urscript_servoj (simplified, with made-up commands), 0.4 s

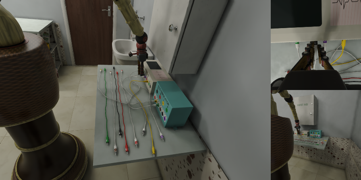R joints -1 58 27 56 -5 31 24, 778 -3 66, 13 -4 -99, -33 -94 0, 10. Torso joints 381. Base. Camera 207 -769 604, 46 66 -60, 86 -50 11
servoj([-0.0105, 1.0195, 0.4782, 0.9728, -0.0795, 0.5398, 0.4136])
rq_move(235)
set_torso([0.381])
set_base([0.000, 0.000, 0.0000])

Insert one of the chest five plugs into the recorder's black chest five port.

servoj([-0.0091, 1.0222, 0.4735, 0.9613, -0.0878, 0.5246, 0.4213])
rq_move(255)
set_base([0.000, 0.000, -0.0001])
